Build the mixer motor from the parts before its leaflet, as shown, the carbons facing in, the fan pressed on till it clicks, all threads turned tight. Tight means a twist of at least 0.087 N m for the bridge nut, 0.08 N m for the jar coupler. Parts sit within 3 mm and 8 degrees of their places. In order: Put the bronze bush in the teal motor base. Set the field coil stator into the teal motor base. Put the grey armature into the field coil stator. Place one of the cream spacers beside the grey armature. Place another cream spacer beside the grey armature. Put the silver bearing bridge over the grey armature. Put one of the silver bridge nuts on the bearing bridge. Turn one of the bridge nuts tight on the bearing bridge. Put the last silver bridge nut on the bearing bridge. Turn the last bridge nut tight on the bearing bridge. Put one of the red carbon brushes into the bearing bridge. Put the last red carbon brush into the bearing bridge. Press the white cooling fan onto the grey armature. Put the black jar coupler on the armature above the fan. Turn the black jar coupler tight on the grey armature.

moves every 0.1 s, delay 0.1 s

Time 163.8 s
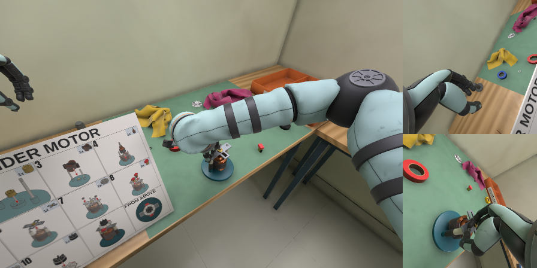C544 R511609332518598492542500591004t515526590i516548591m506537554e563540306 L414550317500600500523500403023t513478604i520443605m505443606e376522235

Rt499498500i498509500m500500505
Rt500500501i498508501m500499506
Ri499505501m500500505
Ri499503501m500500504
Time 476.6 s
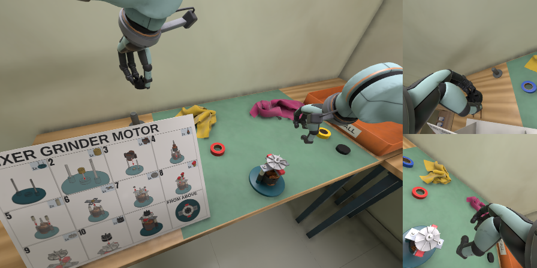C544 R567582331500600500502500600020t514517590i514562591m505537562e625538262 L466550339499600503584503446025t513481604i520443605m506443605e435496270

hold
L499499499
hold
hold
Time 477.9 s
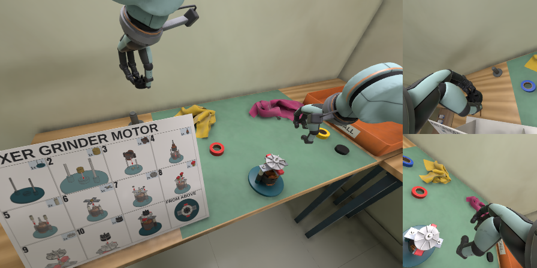C544 R567581331500600500502500600020t514517590i514562591m505537562e628537261 L466550339499600502584502446025t513481604i520443605m506443605e438496269

B490463500
B488454500
B487448500
B486443500
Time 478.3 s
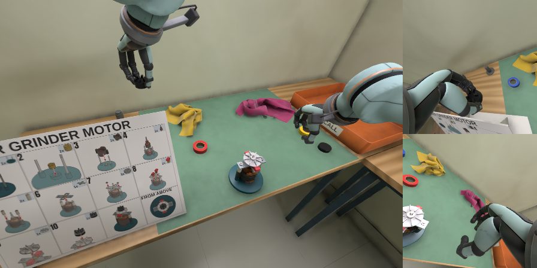C544 R567582331500600500502500600020t514517590i514562591m505537562e624537261 L466549339499600503584502446025t513481604i520443605m506443605e434496270

B484439499
B484437499
B484436500
B484437500
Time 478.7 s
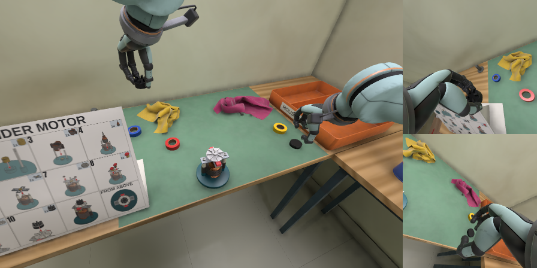C544 R567582331500600500502500600020t514517590i514562591m505537562e626537261 L466549339499600502584502446025t513481604i520443605m506443605e436496269

B485439500
B486443500
B487449500
B488456500
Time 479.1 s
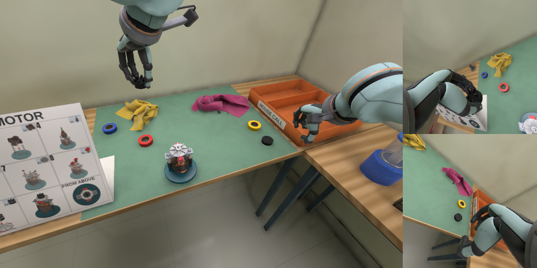C544 R566582331499600500502500600020t514517590i514562591m505537562e624538262 L465549339498600502584503446025t513481604i520443605m506443605e434496270

B491464500
B493473500
B495482500
B498491500
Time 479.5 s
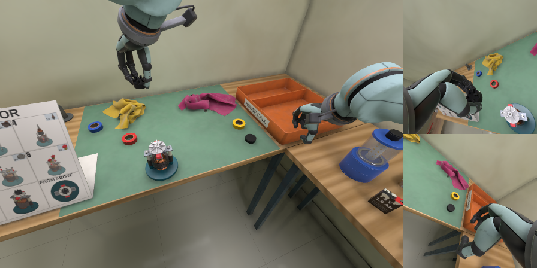C544 R566582331499600500502500600020t514517590i514562591m505537562e623538262 L465549339499600502584503446025t513481604i520443605m506443605e433496270

hold
hold
Lt499492498i500504499
hold
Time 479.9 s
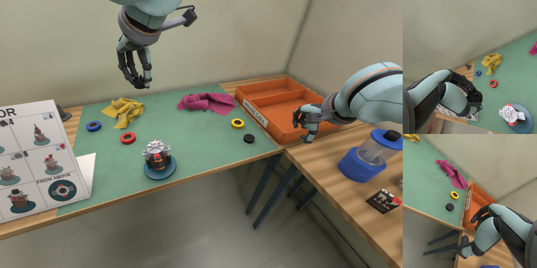C544 R566582331500600500502500600020t514517590i514562591m505537562e626538262 L465550339499600502584502446025t513481604i520443605m506443605e436496269

hold
hold
hold
hold
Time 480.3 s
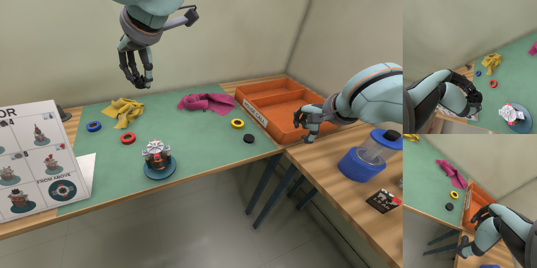C544 R567582331500600500502500600020t514517590i514562591m505537562e625537261 L466549339499600502584502446025t512481604i520444605m506443605e435496270

L498507499t502491499m499505499
L499517498
L499527498
L498535499
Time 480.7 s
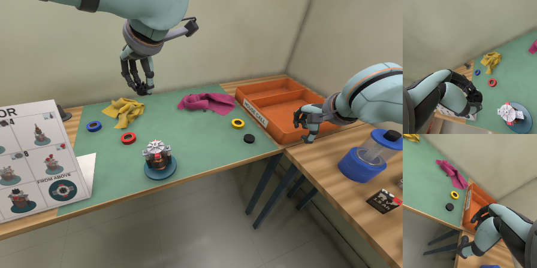C544 R567582331500600500502500600020t514517590i514562591m505537562e626537261 L466557339499600502584503446025t513481605i520444605m505443606e435498272

L498540499
L498543499
L498544499
L498543499
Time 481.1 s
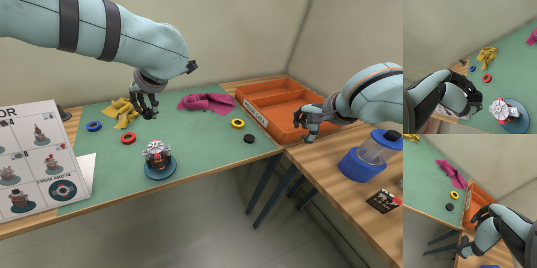C544 R567582331500600500502500600020t514517590i514562591m505537562e626537261 L465574339499600502584502446025t513481605i520444605m505443606e435502276

L498540498
L498536498
L499527499
L499517499
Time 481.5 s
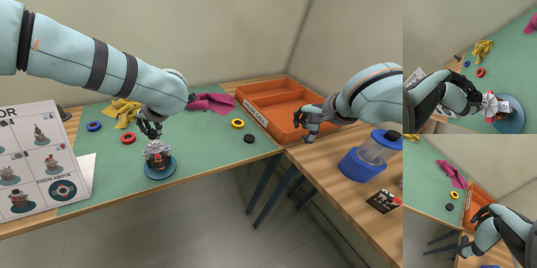C544 R567582331500600500502500600020t514517590i514562591m505537562e626537261 L465592339498600502584502446025t513481605i520444605m505443606e436510282

L499508498
hold
L499498499
hold
hold
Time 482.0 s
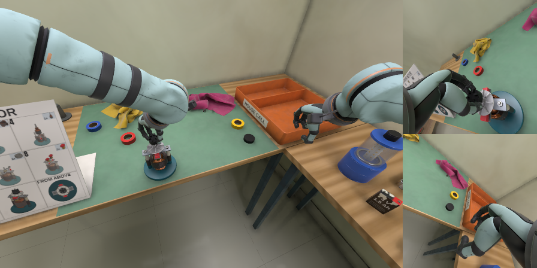C544 R567582331500600500502500600020t514517590i514562591m505537562e626537261 L465595339499600502584502446025t513481605i520444605m505443606e437513283

hold
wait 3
L500501498t500491498
L500504498500500499500
L499503498
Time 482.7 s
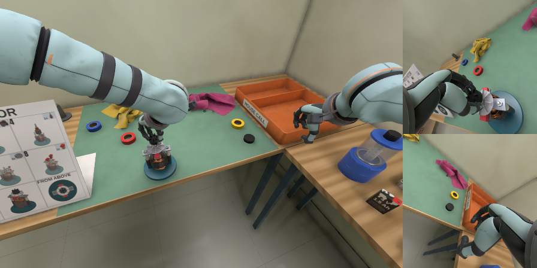C544 R567582331500600500502500600020t514517590i514562591m505537562e626537261 L465596339499600502584502446025t513481605i520444605m505443606e437513284

hold
L499500499
L499501499
L499502498
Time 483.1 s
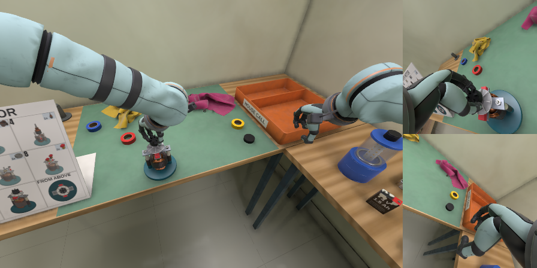C544 R567582331500600500502500600020t514517590i514562591m505537562e626537261 L465598339500600502584502446025t513481604i520444605m505443606e437514284

L499502498
L499501499
hold
hold
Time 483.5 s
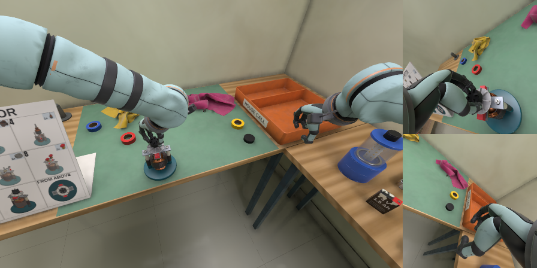C544 R567582331500600500502500600020t514517590i514562591m505537562e626537261 L465599338500600502584502446025t513480604i520444605m505443606e437514284

hold
Rt500500501i499500502
Rt500496507i498506509
Rt501486513i498516513
Rt500477512i500521510
Rt500477506i501516504
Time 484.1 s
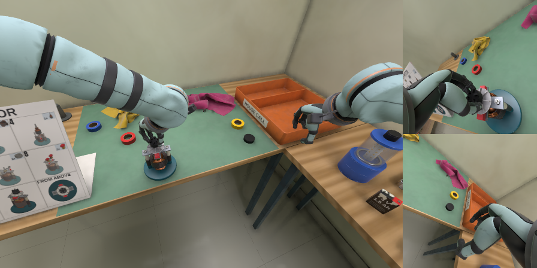C544 R567582331500600500502500600041t514504603i512578604m505537562e626537261 L465599339500600502584502446025t513480604i520444605m505443606e437514284

Rt498486500i501509500
Ri501505499
Rt499498499
Ri500502500
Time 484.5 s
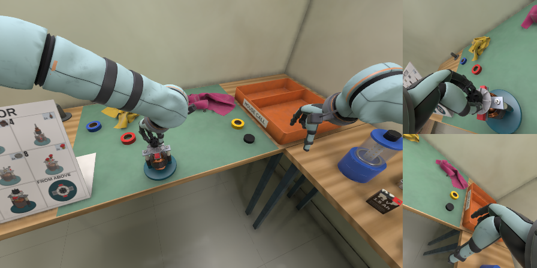C544 R567582331500600500502500600059t513491603i513588604m505537562e626537261 L465599339500600502584502446025t513480604i520444605m505443606e437514284

Rt500499500
hold
Rt500504501i500495501
R494499499500500502500t500509501
R487501500500500506500t500505501i500494501
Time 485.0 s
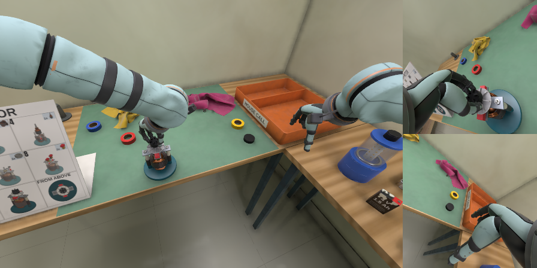C544 R566582331499600500502500600057t513492604i513586605m505537562e626538262 L465599339500600502584502446025t513480604i520444605m505443606e437514284

R477503501500500511500t500503501
R469504502501500515500t500506501i500492501m500500499
R465505502501500517500t500503500i500497500m500499500
R463505502501500518500t500504501i500495501m500500499
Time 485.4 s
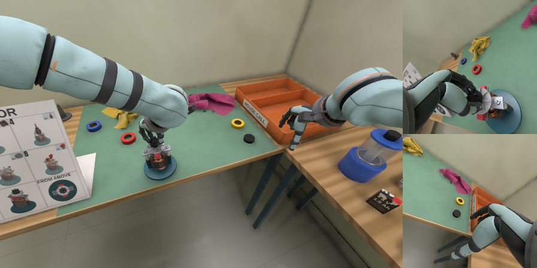C544 R557584332484599500502500600049t513497605i513581605m505537562e625540265 L465599339500600502584502446025t513480604i520444605m505443606e437514284

R462505503501500519500t500499499i500502500m500500501
R463505503501499519500i500501500
R463506502501499519500t500499499
R462507502500500519500
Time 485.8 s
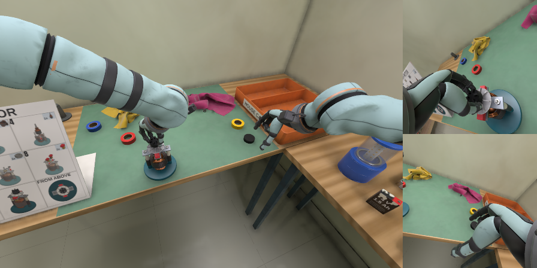C544 R540586334458591500501500600046t513499605i513579606m505536562e622546271 L465599338500600502584502446025t513480604i520444605m505443606e437514284

R462507502500500519500
R462506503501500518500
R462507503501500518500
R462507502501500519500
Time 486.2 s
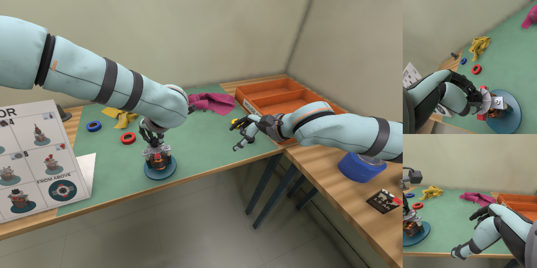C544 R523590335434575500501501600047t513499604i513579605m505537563e618557278 L465599338500600502584502446025t513480604i520444605m505443606e437514284

R462507502501500519500
R462507503501500519500
R461508503501501519500e474548508
R461508503501501518500
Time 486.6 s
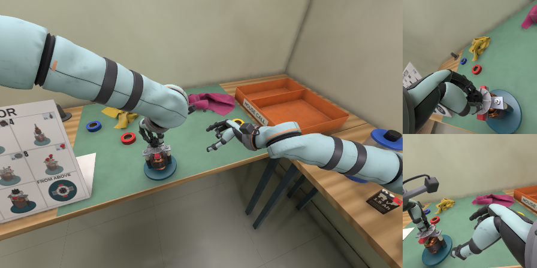C544 R505593336416554499500501600047t513499604i513579605m505537563e610575284 L465599338500600502584502446025t513480604i520444605m505443606e437514284

R461509502501500517500
R460510502501500515500
R462511501501501510500
R466511500501501505500
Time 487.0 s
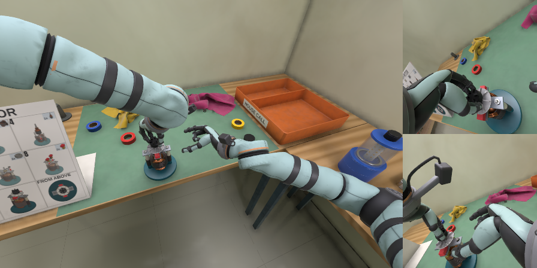C544 R488596338405531499499501600047t513499604i513579605m505537563e596596285 L465599338500600502584502446025t513480604i520444605m505443606e437514284

R472509500501501502500
R478507499
R487505499
R495501499500500500500
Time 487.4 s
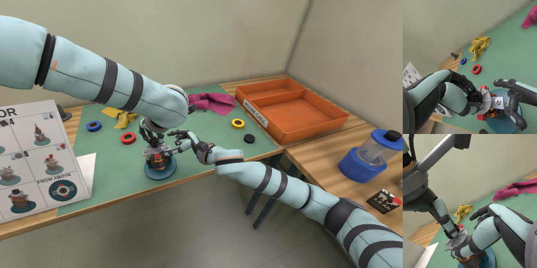C544 R475601338403526500500500600047t513499604i513579605m505537563e583605285 L465599338500600502584502446025t513480604i520444605m505443606e437514284

hold
hold
R496500499
R491501499
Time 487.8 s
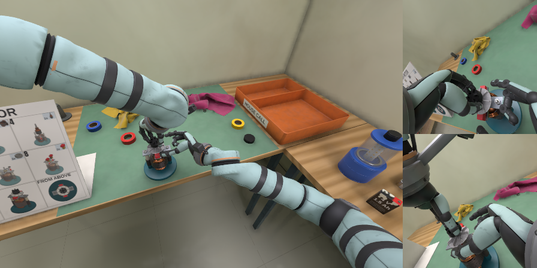C544 R474602338403526500500500600047t513499604i513579605m505537563e582606285 L465599338500600502584502446025t513480604i520444605m505443606e437514284

R488501499e489501503
R488502499e489501503
R489502498e489502502
R491501499e490502501
